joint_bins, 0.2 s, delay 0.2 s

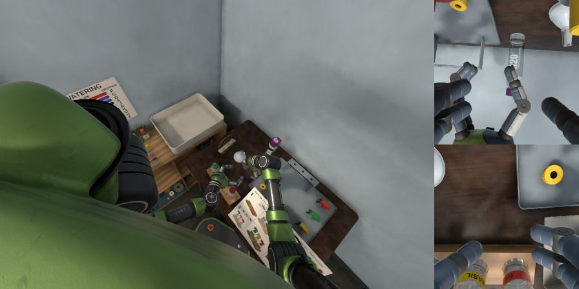R joints -29 7 85 27 -64 133, 479 45 178, -1 -2 -100, -35 -94 2, 45, tips 0 -32 145, 12 31 146, -12 31 146. L joints -34 -31 102 -82 -47 -8, 417 108 215, 81 -42 -42, 46 89 0, 66, tips 0 42 145, 12 -41 147, -12 -41 147. Torso joints 803. Base. Camera 90 36 1043, 45 26 -86, 50 -87 0

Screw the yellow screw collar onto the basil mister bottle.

146 130 100 146 136 86 93 128 128 128 128 128 128 128 128 128 128 128 128 128 128 128 134 128 128 128 128 128 128 128 128 128 128 128 128 128
